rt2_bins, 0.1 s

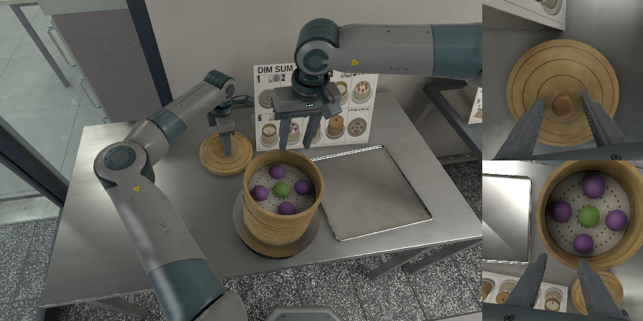R 533 130 281, 0 0 -100, -14 99 0, 49. L 709 318 58, 0 0 -100, -96 -27 0, 58. Base. Camera 122 256 802, 57 1 -82, 0 -100 -1

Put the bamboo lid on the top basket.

0 138 114 123 128 128 128 158 128 128 128 128 128 128 218 128 128 128
